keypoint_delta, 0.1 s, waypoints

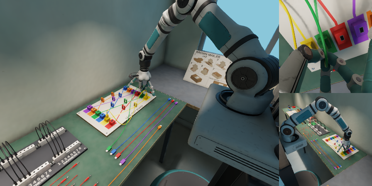R 56 530 889, -1 100 0, 44 0 90, 0, tips 0 -7 144, 102 -33 139, 5 3 142, -6 8 145, -101 -33 138. Base. Camera 1367, 4 54 84, 100 -7 0

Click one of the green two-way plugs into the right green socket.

R501512498499501500499501499t500501500i497501502m500504502r502498499l502500502 B500500500
